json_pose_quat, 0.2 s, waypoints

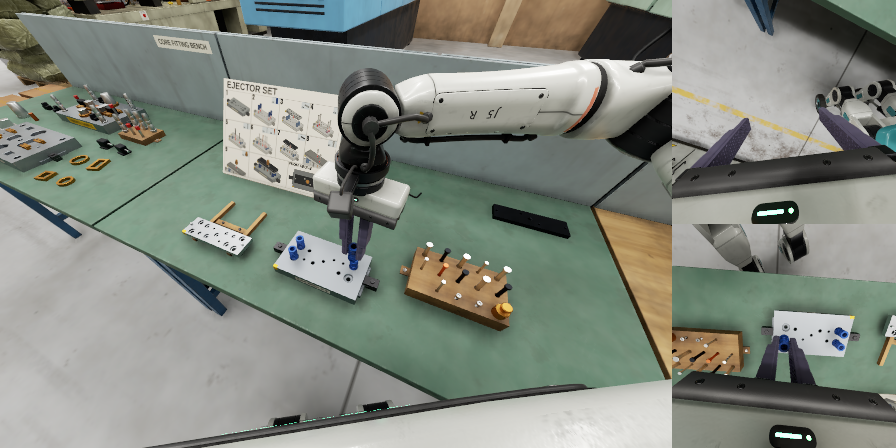R 389 -72 140, 0 -1 -100, 57 82 0, 18. L 229 531 225, 0 0 -100, 0 -100 0, 128. Base. Head -7 49. Camera 148 -9 495, 65 -8 -75, -12 -99 0
{"right": {"position": [0.389, -0.072, 0.140], "rotation": [0.003, 0.301, 0.954, -0.002], "gripper": 0.018}, "left": {"position": [0.229, 0.531, 0.225], "rotation": [0.001, -1.000, -0.001, 0.000], "gripper": 0.128}, "base": [0.000, 0.000, 0.000], "head": [-0.119, 0.851]}

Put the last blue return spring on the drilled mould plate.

{"right": {"position": [0.387, -0.067, 0.111], "rotation": [0.003, 0.301, 0.954, 0.002], "gripper": 0.000}}
